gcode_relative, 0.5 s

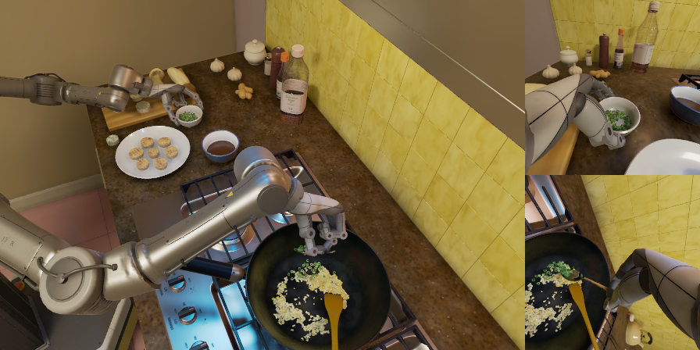R 631 -759 1128, -14 -58 -80, 99 -12 -8, 0, tips 18 40 122, 20 56 124, 7 48 73, -11 45 65. L 714 -30 942, 16 -63 -76, -99 -10 -12, 75, tips 11 -5 134, 26 -100 135, 7 -94 135, -11 -47 60. Camera 285 -993 1814, 40 52 -76, 79 -61 1

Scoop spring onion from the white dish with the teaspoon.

T1 G91 G1 X3.4 Y18.4 Z12.5 A-12.3 B2.8 C-0.2 S0.4
T2 G91 G1 X0.0 Y-0.1 Z0.0 A0.0 B0.0 C0.0 S60.6
